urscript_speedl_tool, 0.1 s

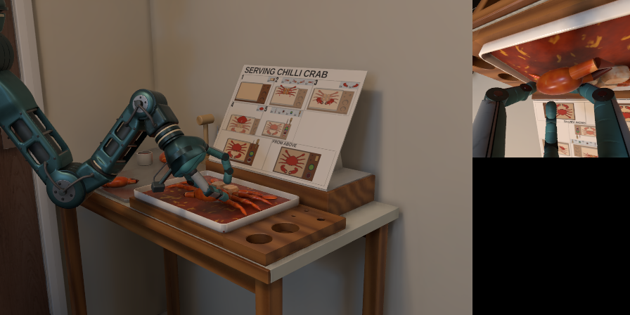R -38 339 1073, 65 70 28, -5 -33 94, 40, tips 0 -34 152, 30 17 152, -14 8 147. Base. Camera 434, 0 25 97, 100 2 0

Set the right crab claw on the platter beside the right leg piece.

speedl(in_tool([0.000, 0.000, 0.000, 0.00, 0.00, 0.00]), a=5)
rq_move(211)
set_thumb([0.000, 0.000, 0.000])
set_index([0.000, 0.000, 0.000])
set_middle([0.000, 0.000, 0.000])
set_base([0.000, 0.000, 0.00])
